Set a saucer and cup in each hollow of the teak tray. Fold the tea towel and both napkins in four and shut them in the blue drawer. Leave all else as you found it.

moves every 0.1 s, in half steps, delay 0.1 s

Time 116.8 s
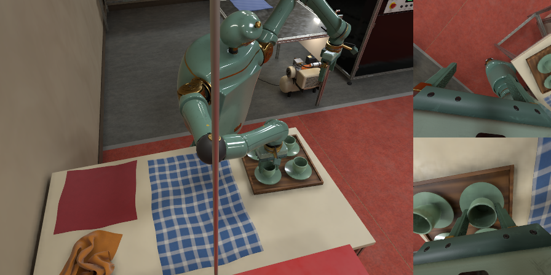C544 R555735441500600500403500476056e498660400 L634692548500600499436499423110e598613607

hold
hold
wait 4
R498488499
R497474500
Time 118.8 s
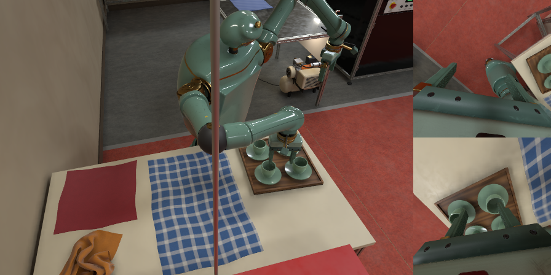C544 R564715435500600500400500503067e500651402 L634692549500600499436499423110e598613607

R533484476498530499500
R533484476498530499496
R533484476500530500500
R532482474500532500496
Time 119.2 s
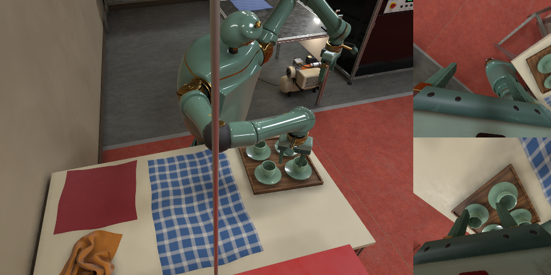C544 R572712429501600500404501529060e503650404 L634692549500600499436499423110e598613607

R533482476500532500500
R533484476498530499497
R529486478498528499500
R525486479500524500500
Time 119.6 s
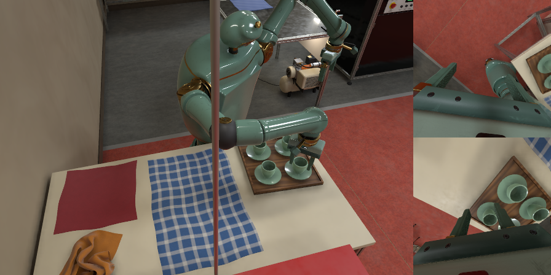C544 R578708424500600500412500548053e509649406 L634692548500600499436499423110e598613607

R521488484500518500500
R515492489498514499500
R507494495
R501496498
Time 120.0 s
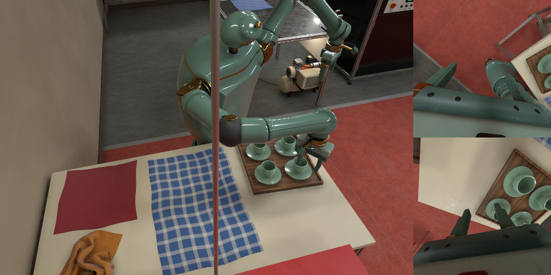C544 R584706420500600500422500562053e512649407 L634692549500600499436499423110e598613607

hold
hold
B500499497
B498494488
B496488476
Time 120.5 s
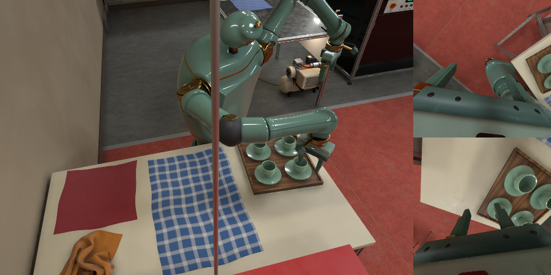C544 R584706419500600499422501563053e512648407 L634692548500600499436499423110e598613607

R495500496501502498500 B495482463
B493476451
B491472442
B490468434
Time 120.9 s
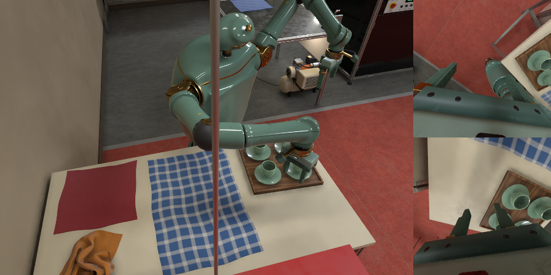C544 R569706409501600499429501570053e492649402 L629692533500600499430499429110e598613592

B488465428
B487463424
B488463423
B488464424
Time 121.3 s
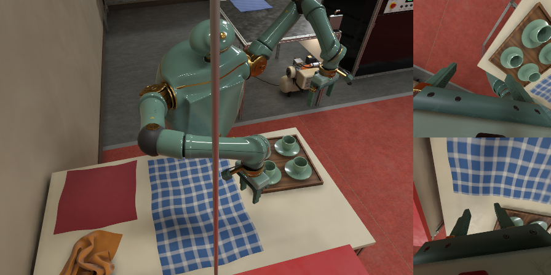C544 R523706388501600500447501585053e450649399 L609692496500600499415499447110e594613563

B489466430
B490468435
B491472443
B493478454
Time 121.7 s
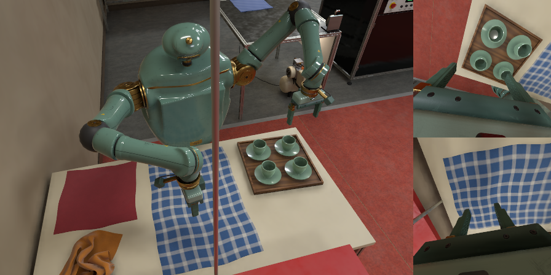C544 R477706379501600499466501594053e408649405 L584692465500600499406499466110e583613534

B495484466
B497490479
hold
R502498502
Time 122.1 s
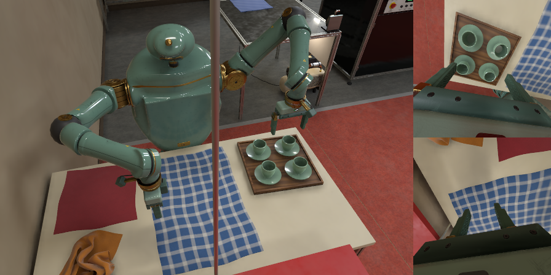C544 R454706378501600499476501597053e388649412 L570692453500600499403500476110e576613521

hold
hold
hold
hold
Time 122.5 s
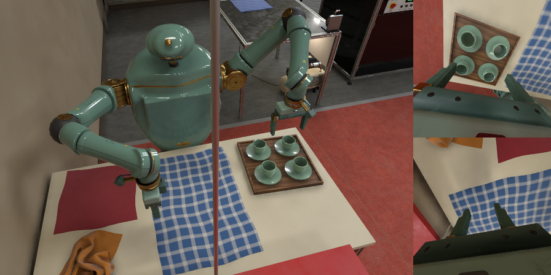C544 R453706378500600499476501597053e388649412 L570692452499600499403499476110e576613521

hold
E503499
E516494
E534487
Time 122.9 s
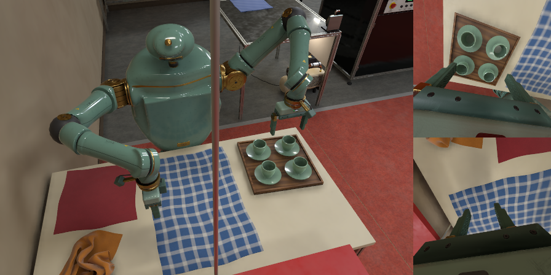C544 R453706378500600499476501597053e388649412 L569692452499600499403499476110e576613521

E543483
E535486
hold
hold
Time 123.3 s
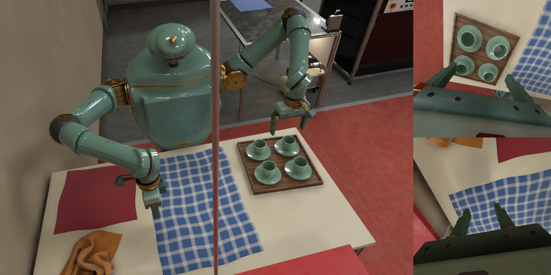C544 R453706378500600499476501597053e388649412 L569692452499600499403499476110e576613521

hold
hold
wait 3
L502498500
L508496500498500501500
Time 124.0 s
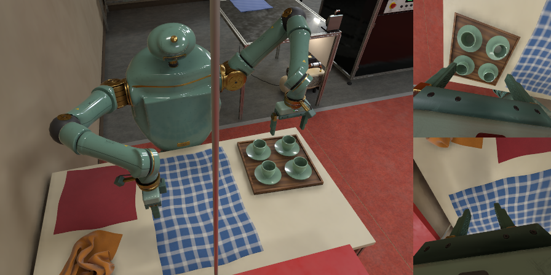C544 R453706378501600499476501597053e388649412 L569692452500600499403499476110e576613521

L516494500493500504500
L527494500490498506500
L537494501488498507500e527538533
L543496500486500509500e534550539
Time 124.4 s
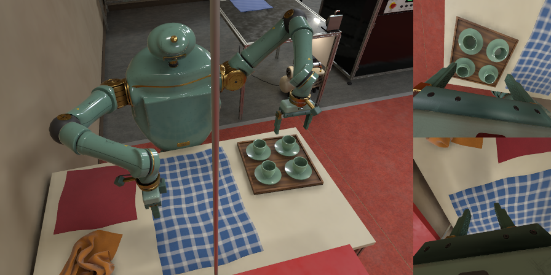C544 R453706378501600499476501597053e388649412 L573691452497600495403496476110e578616525

L547500501485502513500e538562540
L549508499482502514500e539572536
L548518495482504516500e540586530
L544526488482508516500e540596520
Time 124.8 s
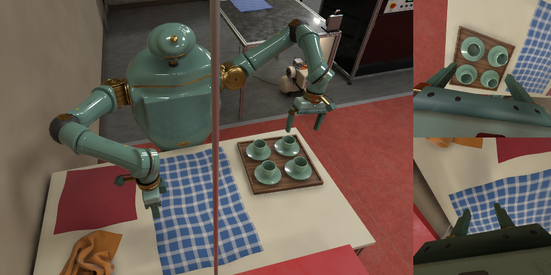C544 R453706378501600499476501597053e388649412 L584692452486597481404482478110e586629533

L538538480481512518500e540608505
L524546469481518518500e536610486
L507554454482524516500e532618471
L490558440482530514500e526612444
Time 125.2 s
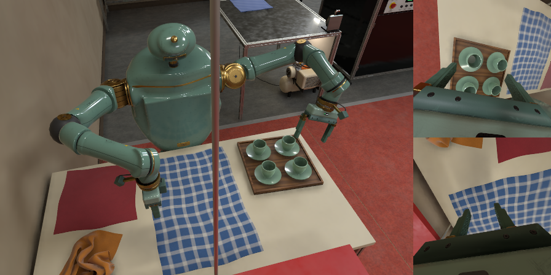C544 R453705378501600499476501597053e388649412 L591701446470591471406467493110e594652535

L471556425483536510500e517602422
L453554413486542507500e507592403
L435540400487546503500e496570386
L420532397488550497500e485552373
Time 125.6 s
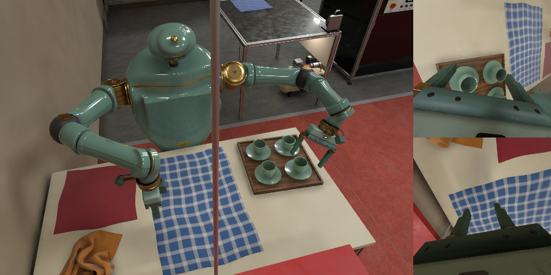C544 R453706378500600499476501597053e388648412 L585711431456585471410460520110e598675519

L407524400489552493500e474534368
L400518404493554488500e462516366
L400508412494554482500e453498371
L402500421495552476500e444484380
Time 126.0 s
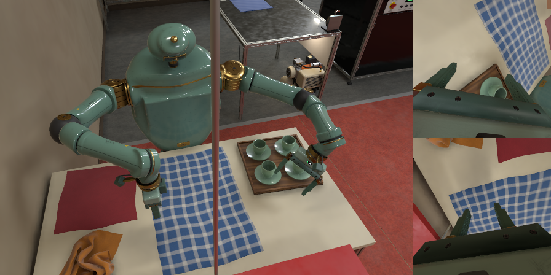C544 R453706378500600499476501597053e388649412 L563717407451586486427468560110e593683490

L408492431494550472500e438472389
L416484439495546470500e435462402
L426478447495542470500e434456414
L437474454495538468500e434454431
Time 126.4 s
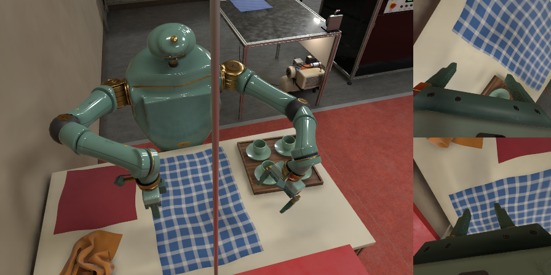C544 R453706378500600499476501597053e388648412 L544715392467594499448483584110e580677466

L447472463495534468500e436454442
L454470468494528472500e442458451
L465472475496522474500e451464466
L474476479495518478500e459468474
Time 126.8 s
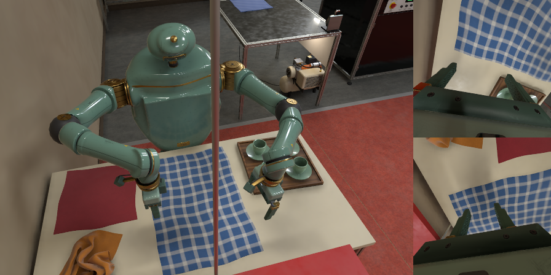C544 R453706378500600499476501597053e388649412 L534710385486599502466493594110e567668452

L481480485495514485500
L487486493498508489500
L495492497499504494500
hold
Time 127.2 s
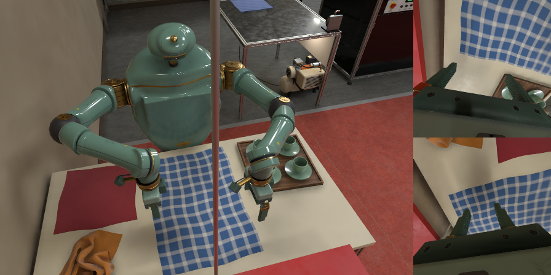C544 R453706378500600499476501597053e388648412 L530706381500600501476499597110e559663448

hold
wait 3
L497498503
hold
L500498502
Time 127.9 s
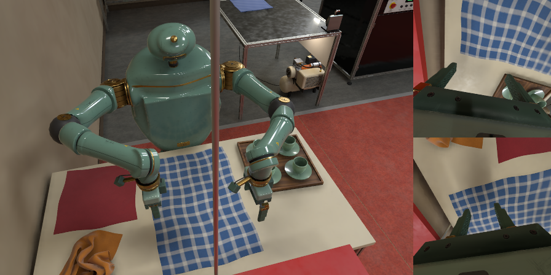C544 R453706378501600499476501597053e388648412 L530706381500600500476500597110e559662447

hold
hold
R502508492 L500508498500500500495
R504520484500500500497 L501520494500500500486
R506532475 L505530489
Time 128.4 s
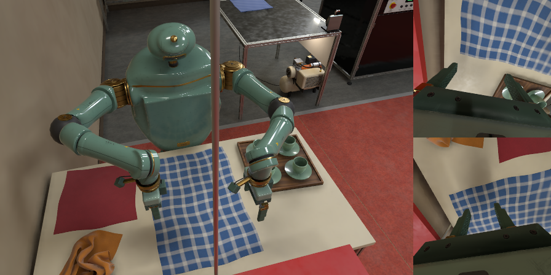C544 R453706378501600499476501597053e388649412 L530707381500600500476500597107e559663447

R508538467 L505536487498500500491
R510540465 L503540486
R510540465 L504540484500500500492
R510540465 L504540484
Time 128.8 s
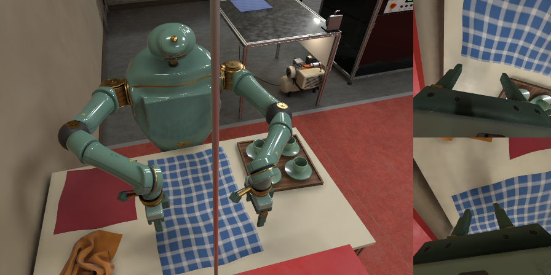C544 R455715370500600500476500597050e393654410 L531716378500600500476500597079e557667446

R508540465 L503540486498500500490
R508542465 L505542487498500500500
R508542465 L506540485500500500492
R508542465 L504540484
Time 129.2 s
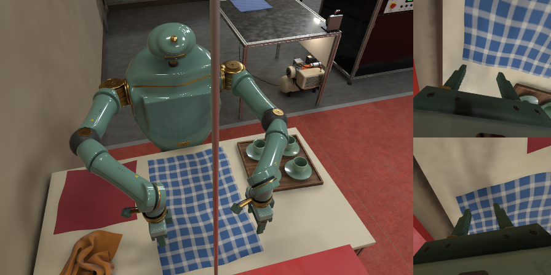C544 R457723363500600500476500597050e400660408 L532723375500600500476500597069e554672445

R508540465500500502500 L503540486498500500492
R510536467 L505536487
R509532471 L505532489498498500497
R506526477 L502524492
